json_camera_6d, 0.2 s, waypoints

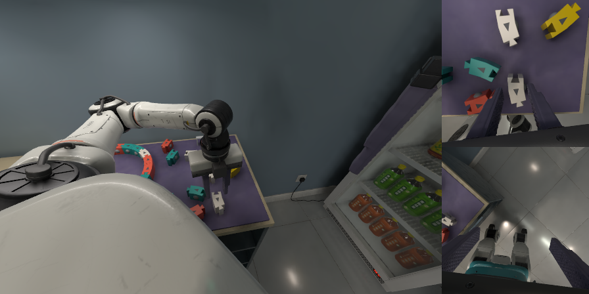R 245 55 170, 0 76 65, 70 46 -55, 128. L -14 140 464, 0 76 65, 96 -18 22, 44. Base. Head 46 40. Camera 488, 0 -76 -64
{"right": {"position": [0.245, 0.055, 0.170], "rotation": [0.718, -0.450, 0.531, 0.696, 0.464, -0.548], "gripper": 0.128}, "left": {"position": [-0.014, 0.140, 0.464], "rotation": [-0.284, -0.623, 0.729, 0.959, -0.181, 0.218], "gripper": 0.044}, "base": [0.000, 0.000, 0.000], "head": [0.800, 0.701]}

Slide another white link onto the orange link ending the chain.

{"right": {"position": [0.245, 0.055, 0.170], "rotation": [0.718, -0.450, 0.531, 0.696, 0.465, -0.548], "gripper": 0.128}, "left": {"position": [-0.011, 0.147, 0.462], "rotation": [-0.265, -0.627, 0.733, 0.964, -0.170, 0.203], "gripper": 0.044}, "base": [0.000, 0.000, 0.000], "head": [0.800, 0.700]}
